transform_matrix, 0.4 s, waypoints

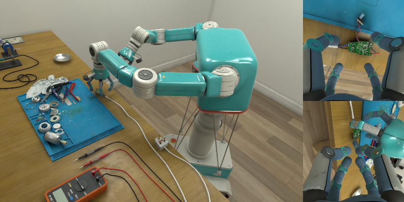R 552 92 106, 46 50 -73, 87 -9 48, 15, tips 0 -14 123, 14 0 123, 0 14 123, -14 0 123. L 611 169 36, 0 -1 -100, 97 25 0, 71, tips 0 46 123, 39 0 123, 0 -38 123, -39 0 123. Camera 319 1090 733, 3 -78 -62, -99 -11 9
right matrix: -0.173 0.870 0.461 0.552 0.862 -0.092 0.498 0.092 0.476 0.484 -0.734 0.106; gripper: 0.015; thumb: 0.000 -0.014 0.123; index: 0.014 0.000 0.123; middle: 0.000 0.014 0.123; ring: -0.014 0.000 0.123
left matrix: -0.255 0.967 0.000 0.611 0.967 0.255 -0.006 0.169 -0.006 -0.001 -1.000 0.036; gripper: 0.071; thumb: 0.000 0.046 0.123; index: 0.039 0.000 0.123; middle: 0.000 -0.038 0.123; ring: -0.039 0.000 0.123

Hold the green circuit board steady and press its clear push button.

right matrix: -0.173 0.870 0.462 0.551 0.862 -0.092 0.498 0.092 0.476 0.484 -0.734 0.106
left matrix: -0.254 0.967 0.000 0.601 0.967 0.254 -0.006 0.170 -0.006 -0.002 -1.000 0.072; gripper: 0.064; thumb: 0.000 0.039 0.123; middle: 0.000 -0.039 0.123
